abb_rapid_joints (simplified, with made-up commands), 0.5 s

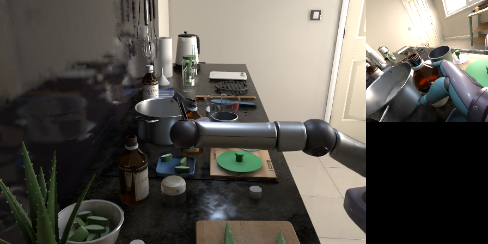R joints -5 62 -35 30 -41 106 164, 646 -254 82, 19 -87 -45, -97 -24 5, 88, tips 15 -5 125, 21 99 125, 4 98 125, -12 99 122, -28 99 105. Torso joints 479. Base. Camera 900 782 520, -20 -91 -37, -98 22 0
MoveAbsJ [-5.1,62.2,-34.5,29.7,-40.6,105.7,163.6], v10, fine, tool0;
g_MoveTo 87.9;
Set_thumb [15.0,-4.6,124.8];
Set_index [21.0,98.6,125.4];
Set_middle [4.0,98.1,125.3];
Set_ring [-12.4,98.9,121.7];
Set_little [-28.2,99.2,105.1];
Set_torso [478.8];
Set_base [0.0,0.0,0.0];

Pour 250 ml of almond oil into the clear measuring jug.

g_MoveTo 77.9;
Set_thumb [15.1,1.8,124.3];
Set_middle [4.1,89.0,125.2];
Set_ring [-12.4,89.6,121.7];
Set_little [-27.3,94.8,106.8];
